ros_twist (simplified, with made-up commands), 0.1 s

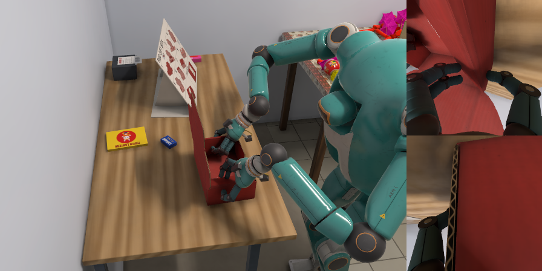R 508 -139 24, 68 3 -73, -2 100 2, 5, tips 0 -12 128, 12 10 129, -12 11 130. L 511 81 64, 51 -37 -78, 18 93 -32, 39, tips 0 28 130, 12 -29 131, -12 -27 131. Base. Camera 674 890 915, -10 -78 -62, -99 13 0

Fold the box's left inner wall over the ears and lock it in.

right_twist: {linear: {x: 0.000, y: 0.000, z: 0.000}, angular: {x: 0.00, y: 0.00, z: 0.00}}
right_gripper: {position: 0.000}
right_thumb: {thumb_x: 0.000, thumb_y: 0.000, thumb_z: 0.000}
right_index: {index_x: 0.000, index_y: 0.000, index_z: 0.000}
right_middle: {middle_x: 0.000, middle_y: 0.000, middle_z: 0.000}
left_twist: {linear: {x: -0.009, y: 0.001, z: -0.038}, angular: {x: 0.37, y: -0.16, z: 0.26}}
left_gripper: {position: 0.038}
left_thumb: {thumb_x: 0.000, thumb_y: 0.000, thumb_z: 0.000}
left_index: {index_x: 0.000, index_y: 0.000, index_z: 0.000}
left_middle: {middle_x: 0.000, middle_y: 0.000, middle_z: 0.000}
cmd_vel: {linear: {x: 0.000, y: 0.000}, angular: {z: 0.00}}
